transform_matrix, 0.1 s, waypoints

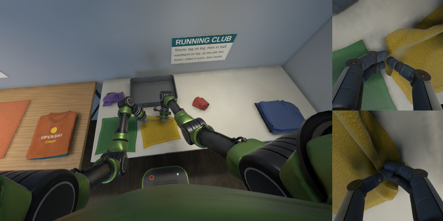R 542 -50 815, 9 -4 -99, 94 -34 10, 0, tips 0 1 138, 12 2 142, -12 3 142. L 526 123 860, 14 0 -99, -50 -86 -7, 0, tips 0 6 141, 12 -8 144, -12 -9 144. Base. Camera 99 -7 1739, 48 -5 -88, -11 -99 0
right matrix: 0.342 0.935 0.094 0.542 0.940 -0.340 -0.037 -0.050 -0.003 0.101 -0.995 0.815; gripper: 0.000; thumb: 0.000 0.001 0.138; index: 0.012 0.002 0.142; middle: -0.012 0.003 0.142
left matrix: 0.857 -0.498 0.136 0.526 -0.502 -0.865 0.000 0.123 0.118 -0.068 -0.991 0.860; gripper: 0.000; thumb: 0.000 0.006 0.141; index: 0.012 -0.008 0.144; middle: -0.012 -0.009 0.144
base: 0.000 0.000 0.000

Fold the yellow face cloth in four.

right matrix: 0.343 0.936 0.084 0.541 0.939 -0.341 -0.035 -0.050 -0.004 0.091 -0.996 0.815; thumb: 0.000 0.015 0.129; index: 0.012 -0.011 0.135; middle: -0.012 -0.013 0.135
left matrix: 0.854 -0.503 0.136 0.526 -0.508 -0.862 -0.001 0.123 0.117 -0.068 -0.991 0.859; thumb: 0.000 -0.015 0.128; index: 0.012 0.011 0.134; middle: -0.012 0.011 0.134
